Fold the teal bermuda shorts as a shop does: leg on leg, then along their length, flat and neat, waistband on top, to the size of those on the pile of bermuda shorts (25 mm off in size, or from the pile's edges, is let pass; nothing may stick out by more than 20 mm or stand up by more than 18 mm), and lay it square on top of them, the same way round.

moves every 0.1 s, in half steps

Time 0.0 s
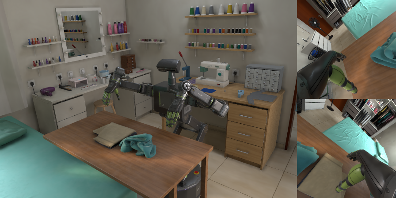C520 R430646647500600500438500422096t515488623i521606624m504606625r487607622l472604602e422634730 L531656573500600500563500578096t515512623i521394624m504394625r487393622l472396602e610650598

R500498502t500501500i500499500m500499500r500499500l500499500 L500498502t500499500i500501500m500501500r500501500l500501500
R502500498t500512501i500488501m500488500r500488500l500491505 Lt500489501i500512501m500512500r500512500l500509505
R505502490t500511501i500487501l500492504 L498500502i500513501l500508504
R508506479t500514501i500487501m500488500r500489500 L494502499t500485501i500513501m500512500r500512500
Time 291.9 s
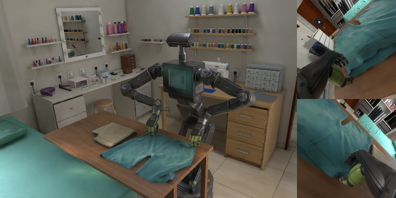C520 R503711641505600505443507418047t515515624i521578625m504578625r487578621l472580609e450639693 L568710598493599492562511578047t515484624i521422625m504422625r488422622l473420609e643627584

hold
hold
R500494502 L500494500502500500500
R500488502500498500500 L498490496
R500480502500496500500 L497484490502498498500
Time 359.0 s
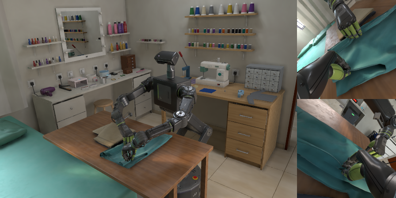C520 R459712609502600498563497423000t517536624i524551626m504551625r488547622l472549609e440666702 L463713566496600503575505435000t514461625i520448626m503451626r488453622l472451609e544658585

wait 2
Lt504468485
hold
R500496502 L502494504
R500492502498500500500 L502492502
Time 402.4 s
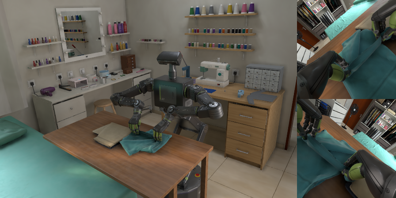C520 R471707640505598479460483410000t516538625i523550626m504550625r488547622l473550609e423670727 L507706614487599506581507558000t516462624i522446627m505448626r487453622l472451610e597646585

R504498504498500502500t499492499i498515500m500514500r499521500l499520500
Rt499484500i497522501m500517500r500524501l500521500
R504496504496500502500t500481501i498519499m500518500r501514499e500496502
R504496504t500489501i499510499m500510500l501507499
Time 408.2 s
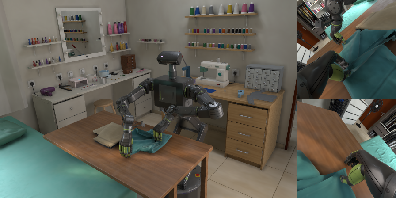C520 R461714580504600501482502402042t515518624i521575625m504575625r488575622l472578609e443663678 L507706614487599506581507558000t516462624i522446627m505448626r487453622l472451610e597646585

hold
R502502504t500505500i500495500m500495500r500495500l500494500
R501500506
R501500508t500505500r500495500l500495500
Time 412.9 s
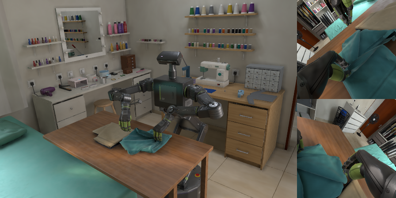C520 R459685611505600493495493400000t514542623i522551625m504550625r488551622l472553609e423652706 L507706614487599506581507558000t516462624i522446627m505448626r487453622l472451610e597646585

hold
hold
R500498500
hold
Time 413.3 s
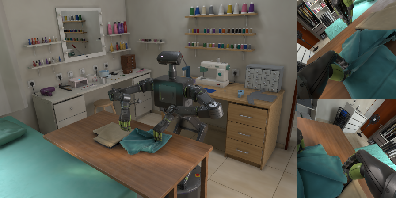C520 R459685611505600493495493400000t514542623i522551625m504550625r488551622l472553609e423652706 L507706614487599506581507558000t516462624i522446627m505448626r487453622l472451610e597646585

Rl500501500
R502498498500502500500t500494501i500506501m500508501r499508501l499508501
R503498492500506500500t500480502i501519502m499516501r499519501l499519501
R502500484502508500500t500473501i501524501m500526501r500522500l500523500
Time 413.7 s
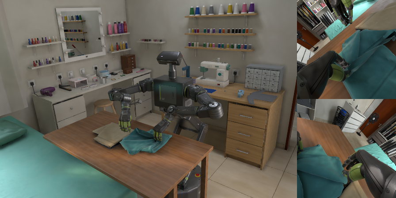C520 R459685610505600493493494400015t514531625i523562627m503561626r487563623l471565611e424652705 L507706614487599506581507558000t516462624i522446627m505448626r487453622l472451610e597646585

R500504476502512500500i499522499m500520500r501515499
R501506468502516500500t501488499m501514499r501511499l501511499
R503510466502518500500t501496500i498505499r500507499l501506499
R504514464502520500500r500505500
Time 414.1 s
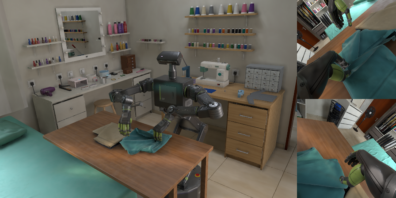C520 R459688603505600495481496402049t515515624i521579626m504579625r488578621l472580609e426653698 L507706614487599506581507558000t516462624i522446627m505448626r487453622l472451610e597646585

R502518464502522498500
R501520466504522498500
R501522468504522500500
R503524470502522500500e524504462
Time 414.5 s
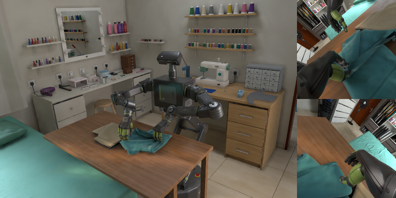C520 R460693595505600497465499406049t515514624i521579626m504579625r488579622l472581609e431654689 L507706614487599506581507558000t516462624i522446627m505448626r487453622l472451610e597646585

R503526472502522500500e523504466
R501528474502522500500e526506464
R500532476502522498500
R500538478502522498500
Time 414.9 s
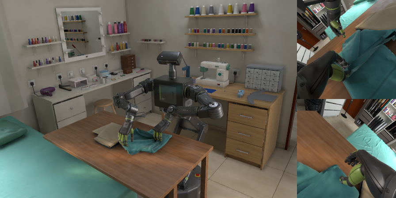C520 R460700589505600498450501413049t515514624i521579626m504579625r488579622l472581609e437656682 L507706614487599506581507558000t516462624i522446627m505448626r487453622l472451610e597646585

R500542482500522500500
R501544490500516500500
R500544496500512500500
R500538500
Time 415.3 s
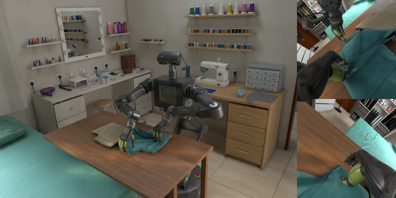C520 R460709586505600498441502420049t515514624i521579626m504579625r488579622l472581609e441660679 L507706614487599506581507558000t516462624i522446627m505448626r487453622l472451610e597646585

R500532502
R500522504
R500514502
hold
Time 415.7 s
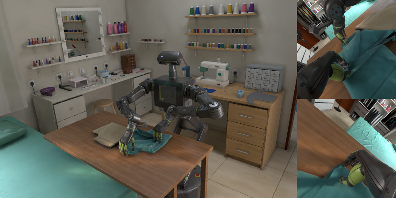C520 R460714586505600498441501420050t515514624i521579626m504579625r488579622l472581609e442663679 L507706614487599506581507558000t516462624i522446627m505448626r487453622l472451610e597646585

hold
hold
R502500504t500506500i500495500m500496500r500495500l500494500
R503500506
R503500508i500495500m500496500r500495500l500494500
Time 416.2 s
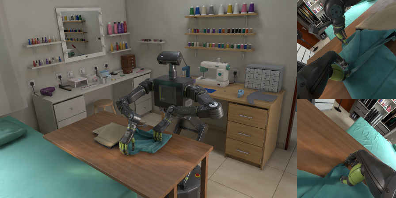C520 R461714587505600498441502420043t514517624i521575626m504576625r488575622l472576609e442663679 L507706614487599506581507558000t516462624i522446627m505448626r487453622l472451610e597646585

R501500508500500500500t501505500i500494500m500496501r500495500l500494500
R501500506t501505500i500494500m500496501r500495500l500494500
R503500506i500494500m500495500r500495500l500494500
R503500508t500505500i500494500m500494500r500495500l500495500
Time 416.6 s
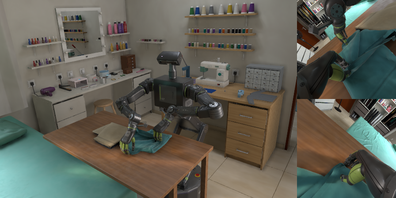C520 R461714587505600498441502419033t515522625i521568626m504571625r488569622l472569609e442664679 L507706614487599506581507558000t516462624i522446627m505448626r487453622l472451610e597646585

R503500508t500505500i500494500m500494500r500495500l500495500
R503500508t500505500i500494500m500495500r500495500l500495500
Rt500505500i500494500m500494500r500495500l500495500
R501500506t500506500i500493500m500494500r500495500l500495500
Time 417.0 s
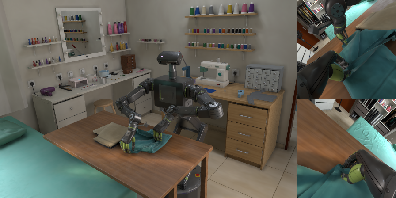C520 R462714588505600498441502420022t515526625i521562626m504564626r488564622l472564609e441664680 L507706614487599506581507558000t516462624i522446627m505448626r487453622l472451610e597646585

R503500508t500506500i500493500m500494500r500495500l500495500
Rt500506500i500493500m500494500r500495500l501495500
R501500506t500507499i500493499m500494499r500494500l501495500e496494504
R501500506t500507500i500492499m500494500r500494500l500495500
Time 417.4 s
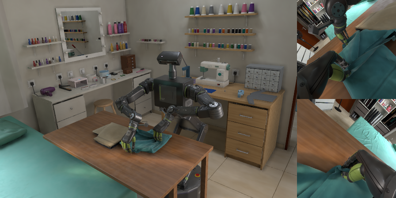C520 R462714589505600498441502420009t515531625i521554626m504556625r488556622l473557609e441663680 L507706614487599506581507558000t516462624i522446627m505448626r487453622l472451610e597646585

R503500506t500507499i500492498m500494499r500494500l500495500
R503500506t500502499m500495500r500494500l500495500
Rt500502499i500496499m500494500r500494500l500495500
Rm500495500r500495499
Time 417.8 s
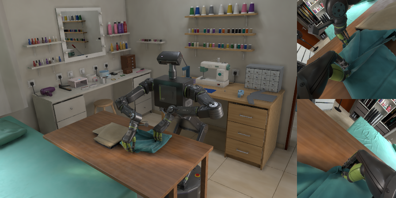C520 R463714590505600498441502420006t515531625i521553626m504550626r488549622l472550609e441663680 L507706614487599506581507558000t516462624i522446627m505448626r487453622l472451610e597646585

Rt500509498i499494498m500499499
Rt502520494i499488495m500497497
Rt503530489i498482493m501495496
Rt503531487i498482492m501493496
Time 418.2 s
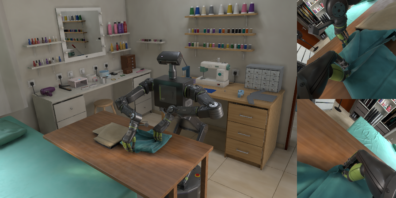C520 R463714590505600498441502420001t515535624i521551626m504551625r488547621l472549609e441663680 L507706614487599506581507558000t516462624i522446627m505448626r487453622l472451610e597646585

hold
hold
Rm500491496
Ri498481492
R500496504
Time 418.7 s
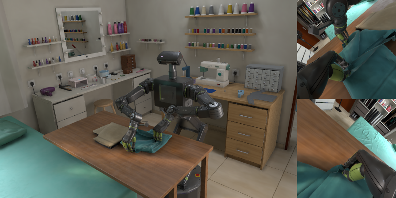C520 R463714590505600498441502420000t515536624i521551626m503551626r488547621l472549609e441663680 L507706614487599506581507558000t516462624i522446627m505448626r487453622l472451610e597646585

R500490504500498500500t503529487
R499480506500496500500t503530487m502490495
R499472510500494502500
R499464514498492502500
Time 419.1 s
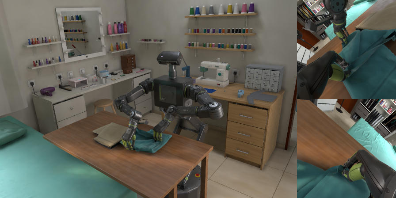C520 R463710591504600499443501418000t515535624i522550626m505551626r488547621l472549609e439662681 L507706614487599506581507558000t516462624i522446627m505448626r487453622l472451610e597646585

R498458518498490502500t503530487
R498458522500488502500
R498460524500486502500
R499464526500486502500
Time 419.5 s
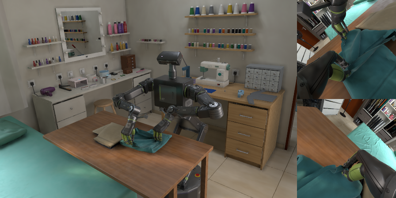C520 R462701595503600498451500413000t516535624i522550626m505551626r488547621l472549609e435658685 L507706614487599506581507558000t516462624i522446627m505448626r487453622l472451610e597646585

R499468528500486502500
R499470532498484502500
R499470534498482504500
R498472538498484504500e477480534
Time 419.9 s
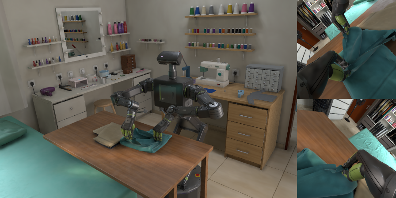C520 R462695602501600497462498408000t516536624i522550626m505551626r488547621l472549609e431656691 L507706614487599506581507558000t516462624i522446627m505448626r487453622l472451610e597646585

R498474542498484502500
R497478546498484502500
R498480544498484502500
R498486538500486502500
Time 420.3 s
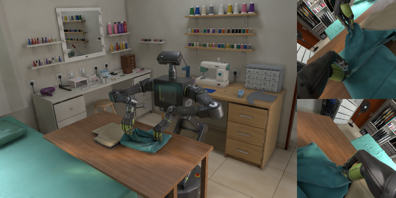C520 R461691611500600495473495404000t516536624i522550626m505551626r488547621l472549609e426653700 L507706614487599506581507558000t516462624i522446627m505448626r487453622l472451610e597646585

R499490532500488502500
R500492524500492502500
R500494518500496502500
R501496510500498500500
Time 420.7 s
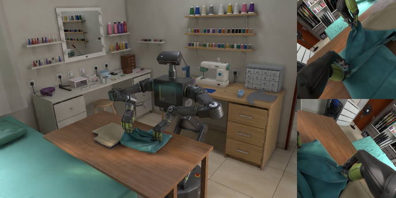C520 R461690615499600495478495403000t516536624i522550626m505551626r488547621l472549609e424652705 L507706614487599506581507558000t516462624i522446627m505448626r487453622l472451610e597646585

hold
hold
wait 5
R502498504498498500500
R501498508498496502500
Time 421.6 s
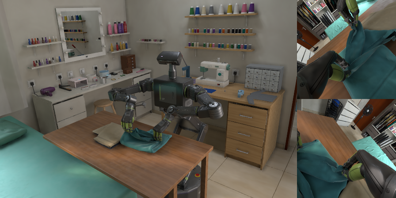C520 R461690615499600495478495403000t516536624i522550626m505551626r488547621l472549609e423652705 L507706614487599506581507558000t516462624i522446627m505448626r487453622l472451610e597646585

R500500516498494502500
R500500522498492500500
R501502526496488500500
R501504530496486500500
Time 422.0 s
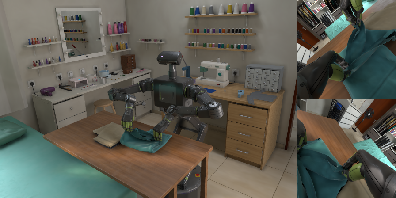C520 R461691619499600493485493401000t516536624i522550626m505551626r488547621l472549609e422653710 L507706614487599506581507558000t516462624i522446627m505448626r487453622l472451610e597646585

R502506536496484500500
R502508536494484501500
R504510537494484501500
R505514535496482500500
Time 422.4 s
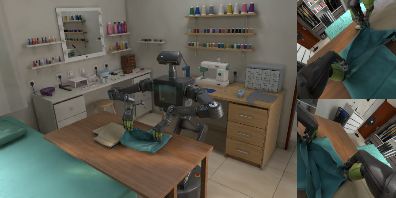C520 R461693626500599489496489401000t516536624i522550626m505551626r488547621l472549609e420655720 L507706614487599506581507558000t516462624i522446627m505448626r487453622l472451610e597646585

R505514535496482500500
R507514535494484499500
R507516535494484499500
R507520535494484499500
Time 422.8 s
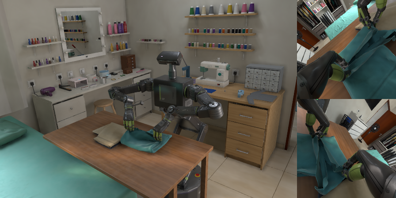C520 R462696633502599485509485402000t516536624i522550626m505551626r488547621l472549609e420656730 L507706614487599506581507558000t516462624i522446627m505448626r487453622l472451610e597646585

R507524533494484499500
R509526529494486499500
R508522525496488500500
R506518521496490500500
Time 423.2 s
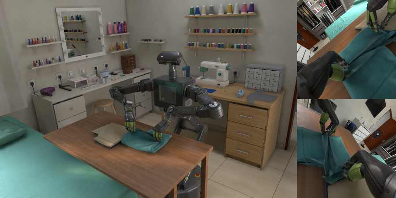C520 R464702639504598481519481404000t516536624i522550626m505551626r488547621l472549609e420658739 L507706614487599506581507558000t516462624i522446627m505448626r487453622l472451610e597646585

R505514515498492500500
R503510510
R501502506500498500500
hold
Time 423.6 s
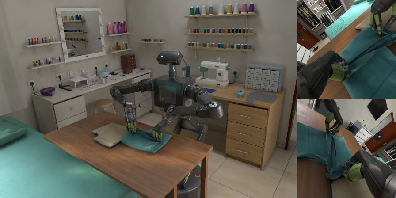C520 R464704641505598480523480405000t516536624i522550626m505551626r488547621l472549609e421658741 L507706614487599506581507558000t516462624i522446627m505447626r487453622l472451610e597646585

hold
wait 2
Rt502526489i497486494m499493496r500502501l500502501 L502498502t502476490i498516493m499507496r500497500l500497500
R502498504t500509496i499502499m499506499r499513502l498511502 L504498502t500494497i499500499m499494499r499486501l498488501
R501498506t499488500i500520501m499516500r499522501l498524501 L506500505t499515500i499483499m499480500r499475501l499476501
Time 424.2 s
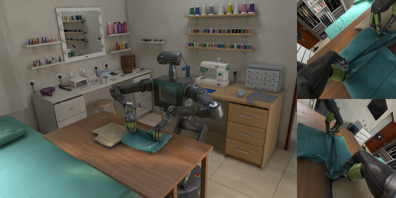C520 R464704642505598480523480405001t515537624i521552626m504552626r487551622l471552610e421658742 L507706614487599506581507558001t516461624i523445627m504446626r487449622l472447610e597646585

R501500508t500479500i500523500m500521500r500524500l500524500 L508500505t499523501i499478499m500476500r500474501l500475500
R501498508t500475501i499522498m500516499r501515499 L508500505t499526501i498478498m500481500r501485499
R501498508t500487500i499513498m500513499r501511499l501509499 L506500505t500513500i499488499m500491499r501491499l501491499
R501498508i500505499m500507500l501506499 L506500505t500504500i499496500l501495499
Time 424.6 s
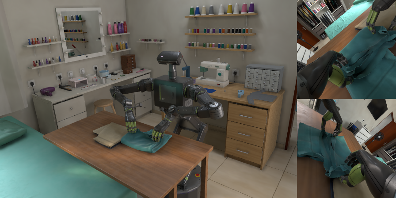C520 R464704643505598480523480405046t515515624i521578625m504575625r488576622l471577610e421658743 L508707615487599506581507558048t515485624i521421625m504422625r487424622l472422610e598646585

R501498508l501504499 L506498505t500499500
R501498508 L506498505i500501500
Rt500501501
hold
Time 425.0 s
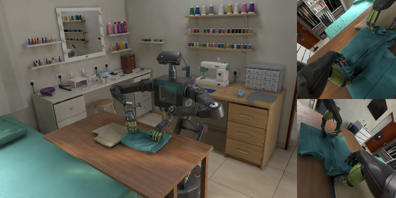C520 R464704644505598480523480405047t515515624i521578625m504577625r488578622l472580609e421657744 L509707616487599506581507558047t515484624i521422625m504422625r487422622l472420609e598646585

Rt500501500
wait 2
R502494502500502500500 L502494500
R502488500500504500500 L502488500
R502480498502506498500 L502482498502500498500
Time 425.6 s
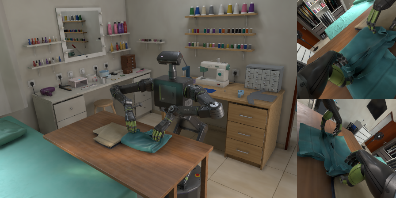C520 R464704644505598480522480405046t515516624i521578625m504577625r488578622l472580609e421657744 L509706615487599506581507558047t515484624i521422625m504422625r487422622l472420609e599646585

R504476498504508498500 L502476496
R502474498504510498500 L501474494
R502474498502510498500e497486488 L503474494502500498500
R502474498502510498500 L501472494
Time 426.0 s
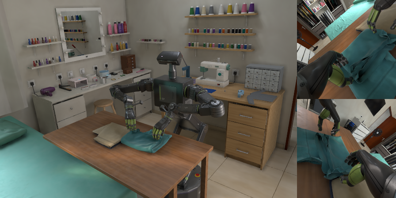C520 R464698644505598483515482403046t515516624i521578625m504577625r488578622l472580609e420655742 L509701614489599507581505559047t515484624i521422625m504422625r487422622l472420609e600643585

R502474498504508498500 L500474496
R502478498504506498500 L502480496500500498500e504482500
R502484500502506500500 L502486498e500484500
hold
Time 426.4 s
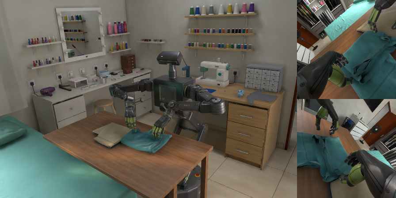C520 R464694643505599485509484402046t515516624i521578625m504577625r488578622l472580609e420654740 L509697613490599508581504559047t515484624i521422625m504422625r487422622l472420609e601639585

hold
hold
hold
hold
R500498496502502498500t500494500i500505500m500506500r500506500l501504500 L498496496t500506500i500494500m500495500r500494500l501496500
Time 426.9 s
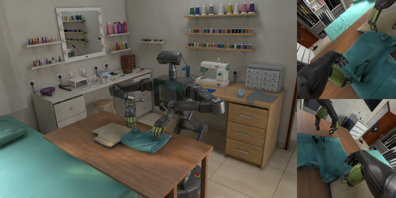C520 R464694643505599485509485402047t515516624i521578625m504578625r488578622l472580609e420653740 L509697613490599508581503558047t515484624i521422625m504422625r487422622l472419609e601639585

R499498490502504498500 L495496491502500498500
R496498483504506498500l500504500 L491496485502498498500l500496500
R494498477506508497500l500502500 L486496479502496498500l500498500
R491496469508512497500 L481496472504494496500
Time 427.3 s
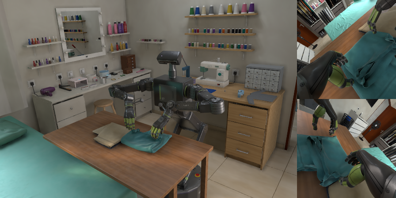C520 R463694639506599489503488401057t515510624i521583625m504583625r488584622l473586609e419654735 L506696609492599510580501560058t515490624i521417625m504417625r487416622l473414609e600638585

R487498465508516497500 L477496468506494497500
R488498461511516495500 L478496464505494494500
R486498458511518493500 L478496464505494494500
R486498458511518495500 L475496465505494494500
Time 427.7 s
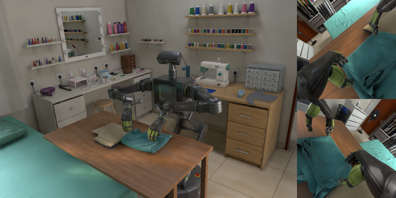C520 R461694631509599495492496400058t515510624i521583625m504583625r488584622l473586609e420654725 L502696602495599513577496563058t515490624i521416625m504417625r487416622l473414609e596637585

R486500458511518495500 L475496465506492497500e474490499
R486500458511518495500 L475496467506492497500
R486500460511518495500e507488452 L479498468505492494500
R486502460511516493500e509486455 L479504470505494494500
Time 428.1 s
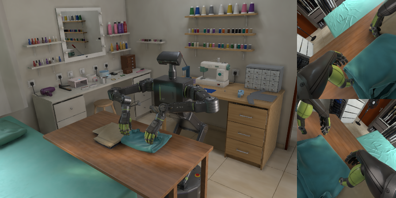C520 R457695621513599503477506403058t515510624i521583625m504583625r488584622l473586609e421653714 L496696594498598517573489568058t515490624i521416625m504417625r487416622l473414609e591636584

R484510460511516493500e513500453 L479514470506494497500
R483524464509516495500 L480522474506494497500
R485530466507514495500 L482524476504494498500
R489532473507512495500 L486524480502496498500
